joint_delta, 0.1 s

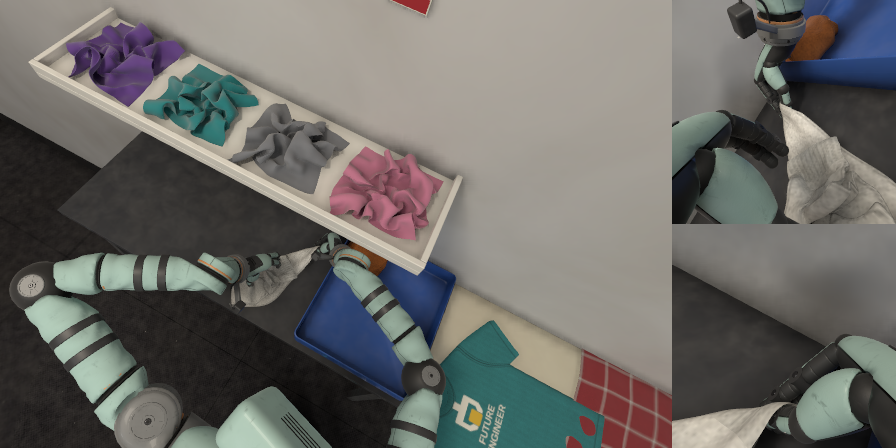R joints 104 21 -73 63 87 -54 84, 655 160 818, -18 51 -84, 98 19 -9, 0, tips 11 37 104, 18 41 105, 4 36 103. L joints 109 101 -83 136 90 -60 66, 496 232 885, 5 -2 -100, -93 36 -5, 68, tips 13 1 104, 18 -80 105, 3 -79 105. Torso joints 101. Base. Camera 267 23 1776, 45 11 -89, 46 -88 12

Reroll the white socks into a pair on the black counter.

R500500500499501500499500t506528484i497478488m500494496 L469542505545387572531503t500501500i500499500m500498500 B500500500
